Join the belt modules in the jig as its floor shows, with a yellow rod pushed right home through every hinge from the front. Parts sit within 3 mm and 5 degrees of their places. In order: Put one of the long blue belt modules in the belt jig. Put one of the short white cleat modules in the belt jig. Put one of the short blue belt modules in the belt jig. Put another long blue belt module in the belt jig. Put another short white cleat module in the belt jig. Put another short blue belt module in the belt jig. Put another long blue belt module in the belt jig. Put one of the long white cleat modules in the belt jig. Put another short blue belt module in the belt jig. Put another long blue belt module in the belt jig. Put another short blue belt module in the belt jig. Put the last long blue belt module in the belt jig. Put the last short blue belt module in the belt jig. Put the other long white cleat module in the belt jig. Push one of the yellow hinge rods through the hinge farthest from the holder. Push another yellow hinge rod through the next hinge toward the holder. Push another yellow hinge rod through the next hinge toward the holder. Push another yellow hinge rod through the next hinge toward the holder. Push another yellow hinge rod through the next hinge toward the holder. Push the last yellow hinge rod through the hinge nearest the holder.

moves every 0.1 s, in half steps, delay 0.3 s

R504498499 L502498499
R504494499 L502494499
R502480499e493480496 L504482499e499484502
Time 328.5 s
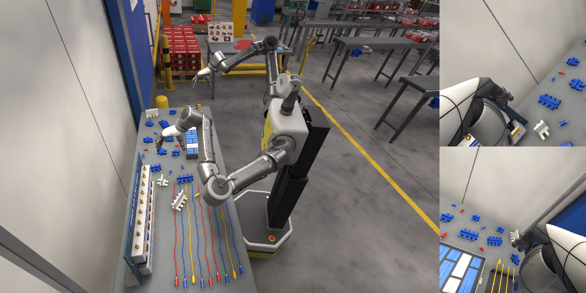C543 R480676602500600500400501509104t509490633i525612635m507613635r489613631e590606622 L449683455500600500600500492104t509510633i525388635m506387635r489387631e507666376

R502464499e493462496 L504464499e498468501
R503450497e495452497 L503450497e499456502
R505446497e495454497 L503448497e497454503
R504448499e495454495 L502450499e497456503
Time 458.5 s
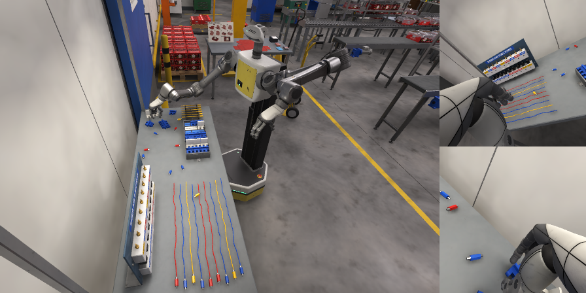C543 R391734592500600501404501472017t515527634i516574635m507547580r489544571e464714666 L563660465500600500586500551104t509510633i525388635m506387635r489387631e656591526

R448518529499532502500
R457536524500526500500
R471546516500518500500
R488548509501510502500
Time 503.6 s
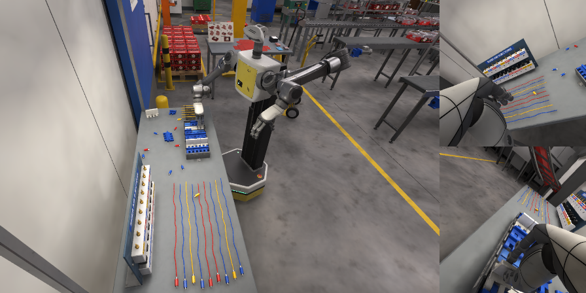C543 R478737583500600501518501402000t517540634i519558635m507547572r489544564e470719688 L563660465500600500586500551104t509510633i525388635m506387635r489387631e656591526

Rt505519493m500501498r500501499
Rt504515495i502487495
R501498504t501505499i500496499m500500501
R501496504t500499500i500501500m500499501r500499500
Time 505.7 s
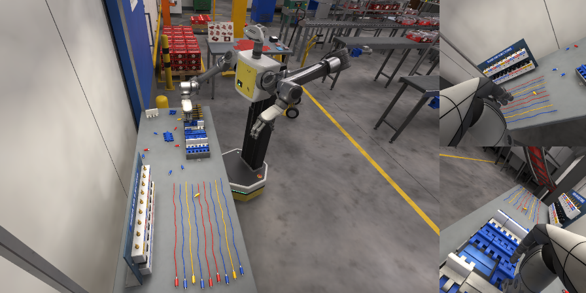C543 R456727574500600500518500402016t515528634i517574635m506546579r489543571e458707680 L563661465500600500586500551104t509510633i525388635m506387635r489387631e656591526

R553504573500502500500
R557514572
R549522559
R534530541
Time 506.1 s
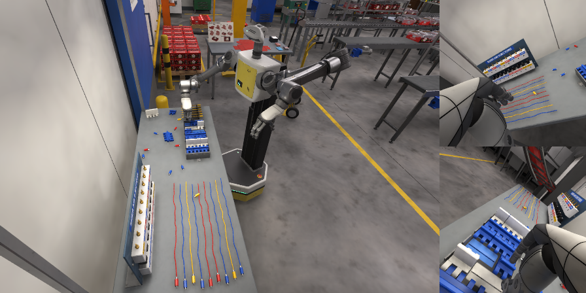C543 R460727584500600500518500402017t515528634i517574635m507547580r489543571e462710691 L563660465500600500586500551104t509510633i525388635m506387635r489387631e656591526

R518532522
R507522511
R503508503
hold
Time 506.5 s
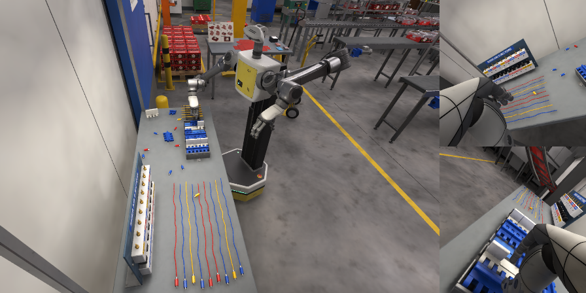C543 R469732594500600500517500401017t515528634i517574635m507547580r489543571e468713700 L563660466500600500586500551104t509510633i525388635m506387635r489387631e656591526

hold
R501514502t500501500
R501532502t501504500i500496500
R501540502
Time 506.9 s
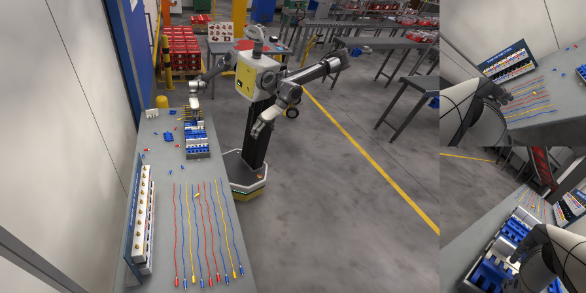C543 R469734595500600500517500401017t515528634i517574635m507547580r489543571e469714701 L563660465500600500586500551104t509510633i525388635m506387635r489387631e656591526

R501534502t501504500i500496500
R502520501t501503500i500496500
Ri500496500
Rt500503500i500495500
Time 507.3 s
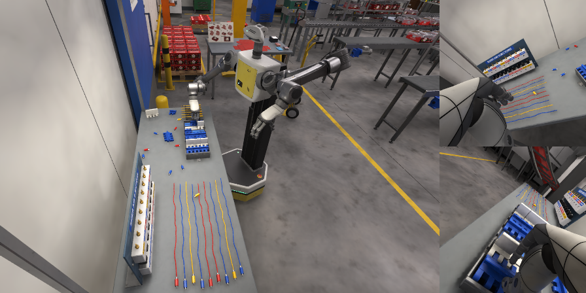C543 R469740594500600500517500401012t515531634i517571635m507547580r489543571e472716702 L563660465500600500586500551104t509510633i525388635m506387635r489387631e656591526

Ri500495500
Rt500503500i500495500
Rt500503500i500495500
Rt501503501i501494500
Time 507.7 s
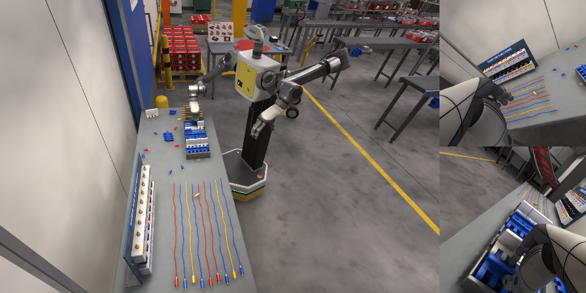C543 R470742594500600500517500401006t516534634i517566636m507547580r489543571e472717702 L563660465500600500586500551104t509510633i525388635m506387635r489387631e656591526

Rt500503500i500499499
Rt501504500i500500499
Rt501505500
Rt500506498i501492498m500500499r500500499
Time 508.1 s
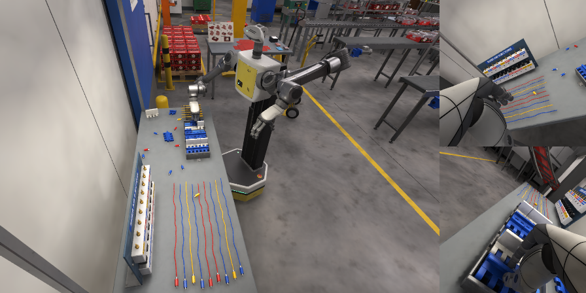C543 R470742594500600500517500401001t516538635i517562636m507547580r489543571e472717702 L563660465500600500586500551104t509510633i525388635m506387635r489387631e656591526

Rt501512495i503484495m500500497r500500497
R502500501t502518492i504479492m500500496
R505498503t502519493r500500497
Rt502519493m500500497r500500497
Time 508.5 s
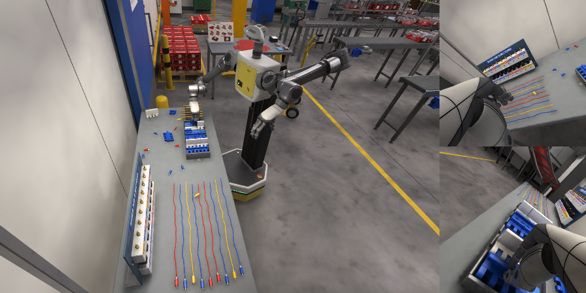C543 R469742594500600500517500401000t517541634i517561635m507547579r489543571e472717702 L563660465500600500586500551104t509510633i525388635m506387635r489387631e656591526

R503500503t502518493m500500497r500500497
R505500503t502518493m500500497r500500497
Rt502518493m500500497r500501497
hold
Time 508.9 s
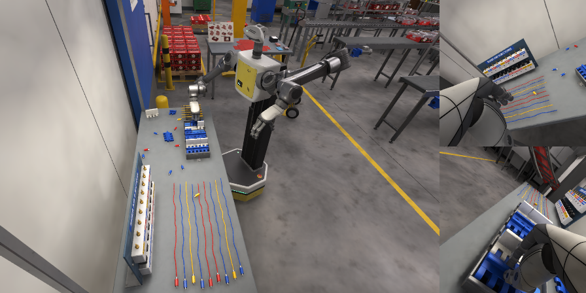C543 R470742594500600500517500401000t517541634i520560635m507547575r489543566e472717702 L563660465500600500586500551104t509510633i525388635m506387635r489387631e656591526

Rt503518493m500500497r500501497
hold
Rt502514495i500485494
R503498503t501505498i500495498m500500501r500500501
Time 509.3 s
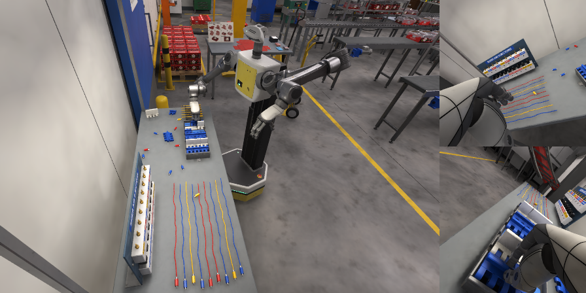C543 R470742594500600500517500401000t517541634i520560635m507547572r489544563e472717702 L563660465500600500586500551104t509510633i525388635m506387635r489387631e656591526

Rt500499500i501500500m500500502r500500502
Ri501501500
hold
Rt500500499i500501500
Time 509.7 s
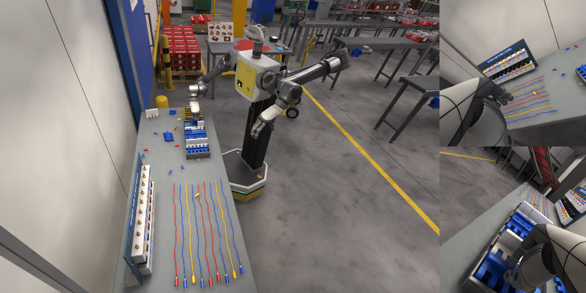C543 R470742594500600500517500401000t517540634i519560635m507547570r489545562e472717702 L563660465500600500586500551104t509510633i525388635m506387635r489387631e656591526

R501494502t499498500i500503500
R501480502t499493500i499508500m500500502r500499502
R501466502t499490500i498510500m500500505r500499505
R496448501500504500500i497509500m500500506r500499506e484488486
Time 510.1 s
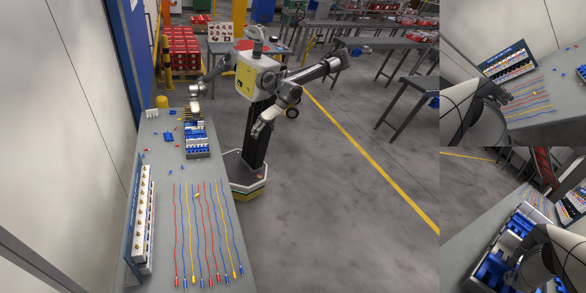C543 R470742594500600500517500401000t517539634i520562636m507547572r489545563e472717702 L563660465500600500586500551104t509510633i525388635m506387635r489387631e656591526

R491436496498510501500t499495500m500500505r500500505e478486479
R478444487500520500500r500500503e478488471
R466462480500528500500i499500500m500500502
R456480475500534500500i499500500r500500501
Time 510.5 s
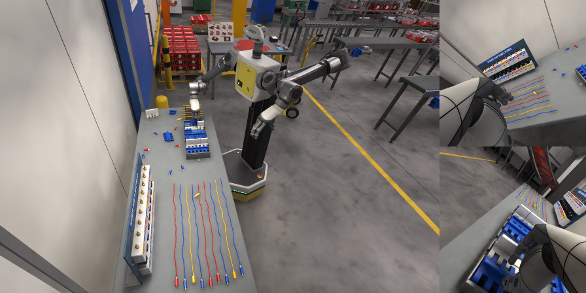C543 R470733594500600500515500401015t515529634i518573636m507547577r489543569e469714699 L563660465500600500586500551104t509510633i525388635m506387635r489387631e656591526

R453492471500536500500
R451496472500538500500
R453498473499538502500
R453498473499538502500
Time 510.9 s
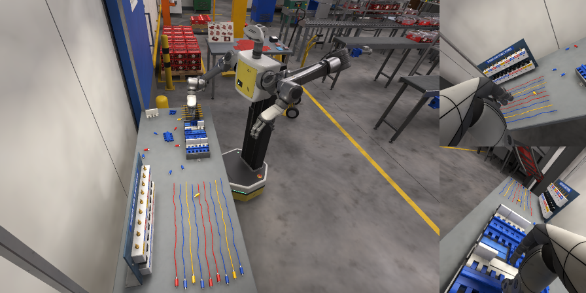C543 R462727589500600500494500400017t515528634i517574636m507547580r489543571e466714692 L563660465500600500586500551104t509510633i525388635m506387635r489387631e656591526

R453500473499538502500
R453500473501540502500
R453500473501540502500
R451498472501538502500
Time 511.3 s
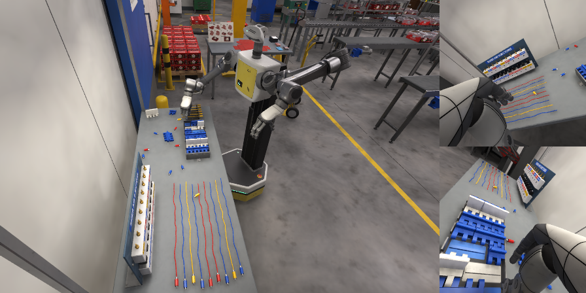C543 R451726583500600500466500406017t515528634i516574636m507547580r489543571e467716683 L563660465500600500586500551104t509510633i525388635m506387635r489387631e656591526

R451500472498538501500
R453498473499538502500
R453500473501538502500
R453500473501538502500
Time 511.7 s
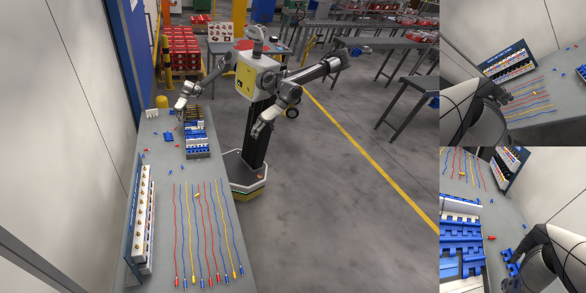C543 R441726576500600500441500419017t515528634i516574636m507547580r489543571e466717673 L563660465500600500586500551104t509510633i525388635m506387635r489387631e656591526

R453500471501538502500
R453502471499538502500
R453508473499538502500
R457522478501536502500
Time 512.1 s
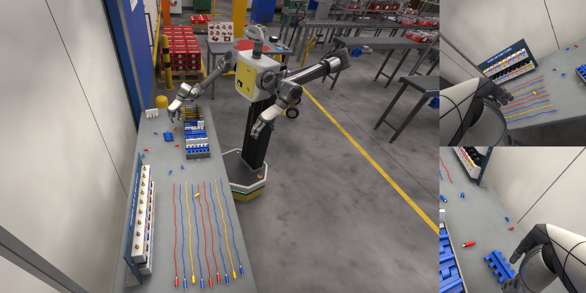C543 R431726570501600500421501439017t515528634i516574636m507547580r489543571e466715661 L563660465500600500586500551104t509510633i525388635m506387635r489387631e656591526

R464538481501530502500
R478560487501518502500
R491572496499508502500
R499568502
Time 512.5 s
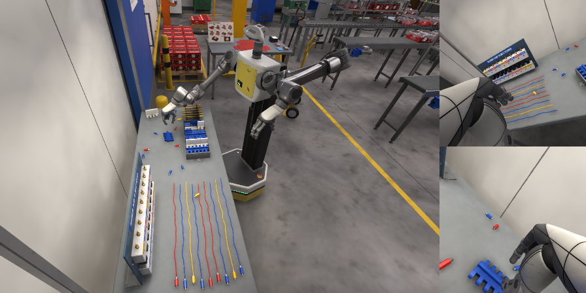C543 R421730564501600500407501462017t515528634i516574636m507547580r489543571e468714651 L563660465500600500586500551104t509510633i525388635m506387635r489387631e656590526

R501554504e511512510
R501530504500500500500e503504505
hold
R501500502
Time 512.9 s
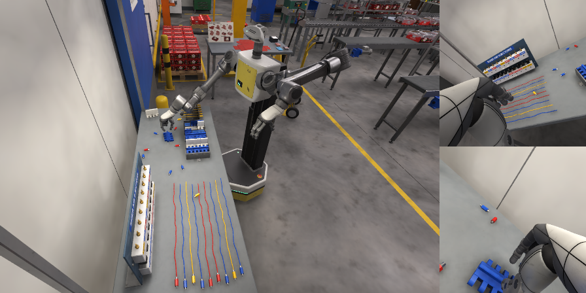C543 R419743562500600500405500468017t515528634i516574636m507547580r489543571e471718652 L563660465500600500586500551104t509510633i525388635m506387635r489387631e656590527

hold
R501500502i500498500
R501514502t501504501i500494500
R501528502
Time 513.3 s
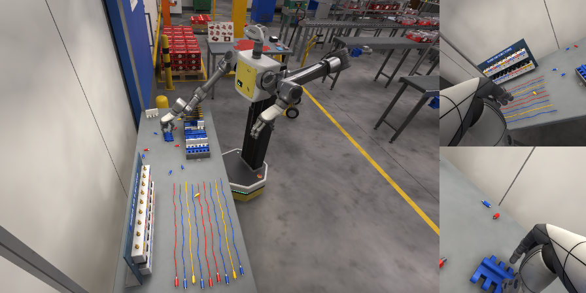C543 R418746562500600500405500468017t515528634i516574636m507547580r489543571e471718652 L563660465500600500586500551104t509510633i525388635m506387635r489387631e656590526

R501532502t501504500i500494500
R499528502t501506500i500494500
R499518504i501494500
Rt501505500i501494500
